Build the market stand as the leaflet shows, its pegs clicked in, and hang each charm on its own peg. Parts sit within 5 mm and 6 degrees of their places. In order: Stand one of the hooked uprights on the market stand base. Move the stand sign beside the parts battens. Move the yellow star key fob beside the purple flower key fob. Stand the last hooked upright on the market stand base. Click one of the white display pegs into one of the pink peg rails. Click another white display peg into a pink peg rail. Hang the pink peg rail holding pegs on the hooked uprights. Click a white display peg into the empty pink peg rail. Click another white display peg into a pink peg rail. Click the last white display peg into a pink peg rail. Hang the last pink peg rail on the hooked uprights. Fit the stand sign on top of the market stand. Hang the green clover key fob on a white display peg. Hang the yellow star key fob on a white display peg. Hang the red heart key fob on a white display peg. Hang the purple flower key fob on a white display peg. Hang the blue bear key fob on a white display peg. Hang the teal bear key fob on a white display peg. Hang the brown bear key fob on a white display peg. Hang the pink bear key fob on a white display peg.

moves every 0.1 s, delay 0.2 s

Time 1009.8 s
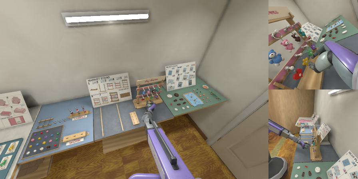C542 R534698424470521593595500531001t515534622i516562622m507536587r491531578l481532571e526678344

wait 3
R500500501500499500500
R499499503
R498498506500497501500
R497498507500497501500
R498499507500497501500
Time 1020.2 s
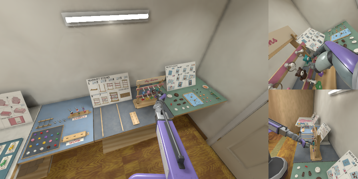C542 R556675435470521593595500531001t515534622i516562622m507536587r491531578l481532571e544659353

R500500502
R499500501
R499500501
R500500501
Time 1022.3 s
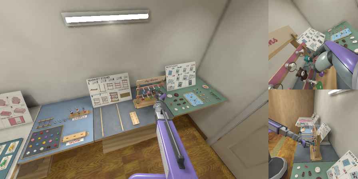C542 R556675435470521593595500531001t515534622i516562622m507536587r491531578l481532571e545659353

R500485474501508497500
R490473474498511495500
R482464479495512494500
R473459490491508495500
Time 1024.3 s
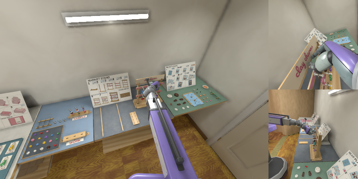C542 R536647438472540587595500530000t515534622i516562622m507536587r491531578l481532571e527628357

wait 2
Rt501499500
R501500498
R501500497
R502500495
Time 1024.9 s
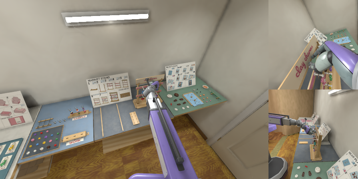C542 R536647438472540587595500530001t515534622i516562622m507536587r491531578l481532571e527628357

R502500495
R502500495
R502500495
R502500494
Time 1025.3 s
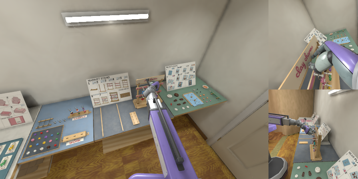C542 R536647437472540587595500530001t515533622i516562622m507536587r491531578l481532571e527628356

R502500494
R502500494
R503500494
R503500493t499500500
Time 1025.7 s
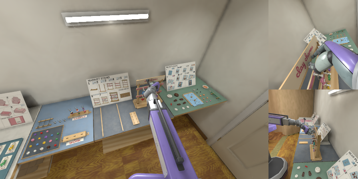C542 R537647435472540587595500530001t516533622i516562622m507536587r491531578l481532571e528628354

R504500490
R505500486
R505500486
R504500488
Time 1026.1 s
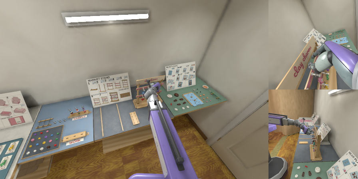C542 R538647432472540587595500530001t515533622i516562622m507536587r491531578l481532571e528628352

R503500493
hold
hold
R500500499
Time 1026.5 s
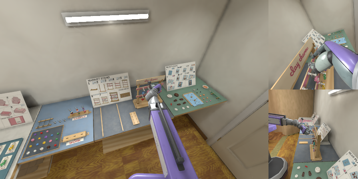C542 R539647429472540587595500530001t515533622i516562622m507536587r491531578l481532571e530628348

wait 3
R507500498t500497500i499504500
R514500498t500493500i499507501
R527500497t500490500i499510501
R537500496t501489500i500510500
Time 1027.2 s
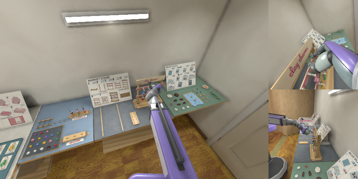C542 R540647429472540587595500530004t515532622i515564622m507536587r491531578l481532571e530628347

R546500495t500489500i500511500
R548500494t500492500i500508500
R547500494t500495500
R544500495
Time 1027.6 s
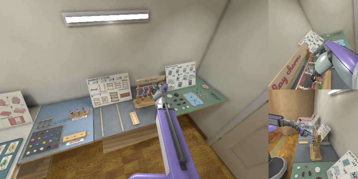C542 R557647427472540587595500531025t515517622i515578623m507536587r491531578l481532571e544628346

R534500496
R523500497
R511500498
hold
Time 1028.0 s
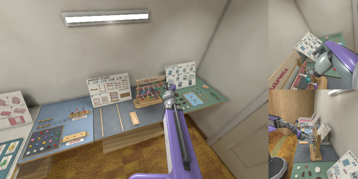C542 R569647426472540587595500531028t515516622i515580623m507536587r491531578l481532571e553628345

hold
hold
hold
hold
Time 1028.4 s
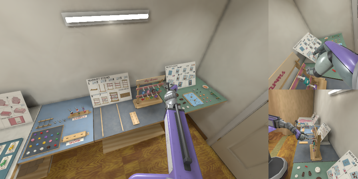C542 R571647426472540587595500530028t515515622i515580623m507536587r491531578l481532571e555628345

hold
hold
hold
hold
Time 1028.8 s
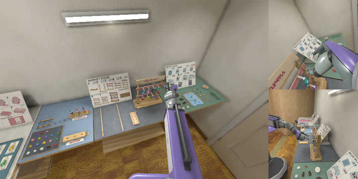C542 R571647426472540587595500530028t515515622i515580623m507536587r491531578l481532571e555628345

hold
hold
hold
hold
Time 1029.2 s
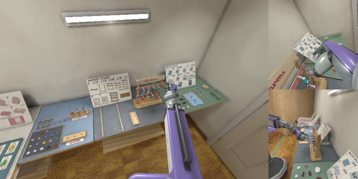C542 R571647426472540587595500530028t515515622i515580623m507536587r491531578l481532571e555628345

done
